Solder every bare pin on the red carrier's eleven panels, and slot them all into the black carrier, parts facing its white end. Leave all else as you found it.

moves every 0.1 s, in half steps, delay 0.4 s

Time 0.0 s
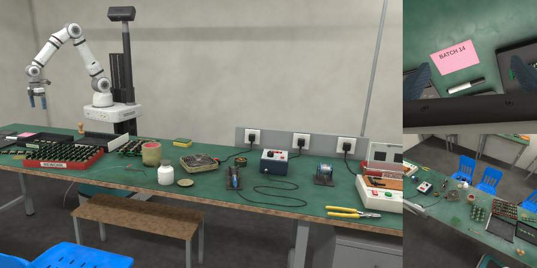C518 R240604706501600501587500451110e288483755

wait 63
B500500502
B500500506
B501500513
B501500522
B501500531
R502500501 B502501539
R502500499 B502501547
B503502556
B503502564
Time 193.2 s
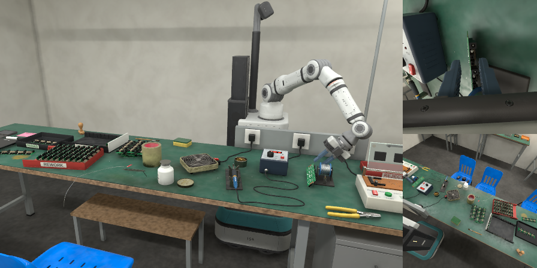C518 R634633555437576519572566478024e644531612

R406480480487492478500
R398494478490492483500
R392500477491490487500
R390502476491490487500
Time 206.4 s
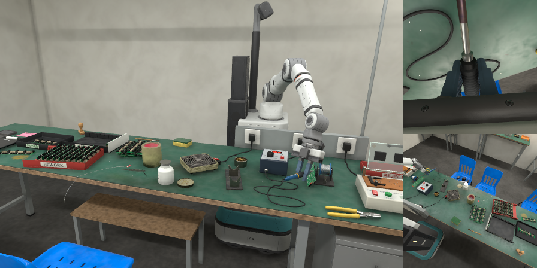C518 R601633509472592474569500427019e615533605

R507516496
R502512499
R500508500
hold
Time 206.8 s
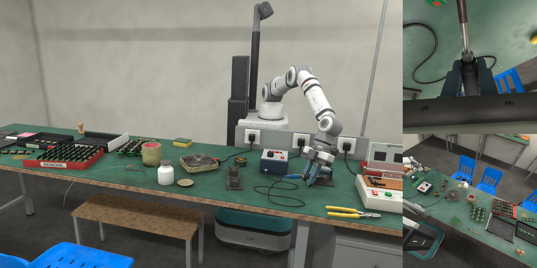C518 R606634505462590477551500414019e620541602

hold
hold
hold
R500500500499500502500
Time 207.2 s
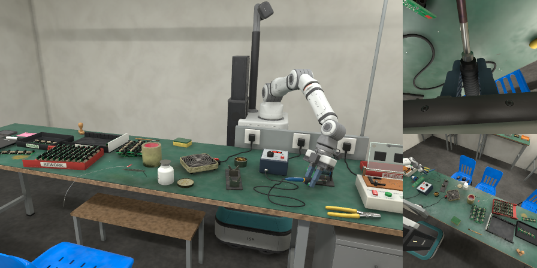C518 R607636505461589478548499412019e621544601

hold
hold
hold
hold
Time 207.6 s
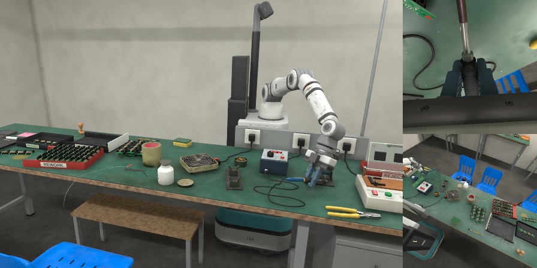C518 R607636505461589478548499412019e621544601

hold
hold
hold
hold
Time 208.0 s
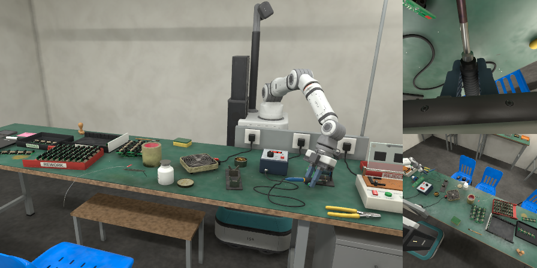C518 R607636505461589478548499412019e621544601

hold
hold
hold
hold
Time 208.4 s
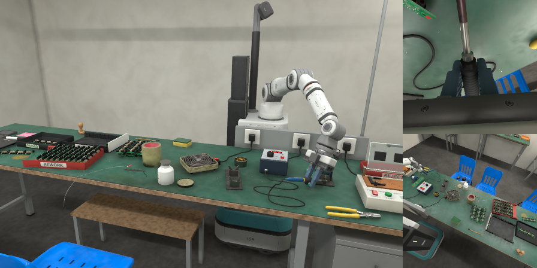C518 R607636505461589478548499412019e621544601

hold
hold
hold
hold
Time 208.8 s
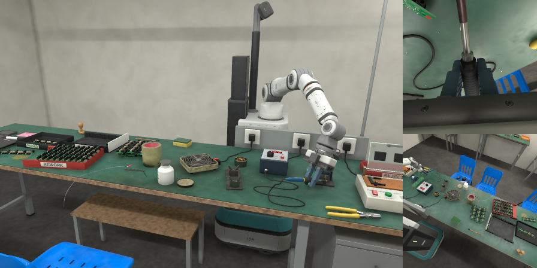C518 R607636505461589478548499412019e621544601

hold
hold
R489482493499484502500
R480468490499470502500
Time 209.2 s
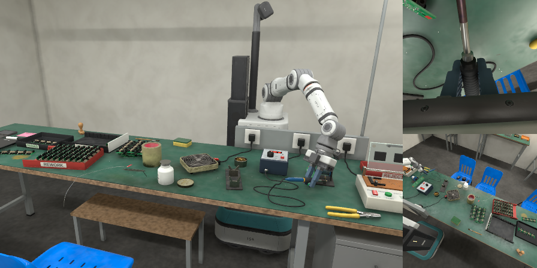C518 R607636505461589478548499412019e621544601

R470472510499464502500
R468496541500462500500
R482524564500462500500
R495542569500466500500
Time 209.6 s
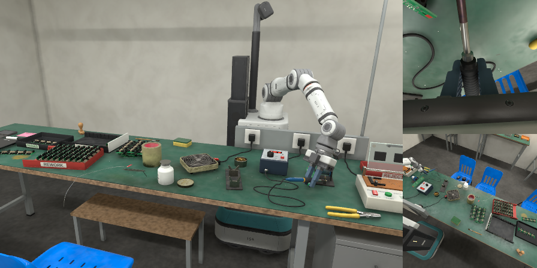C518 R606636504461589476552500415019e621543602

R509542544500480500500
R513530512
R511520497
R507512496
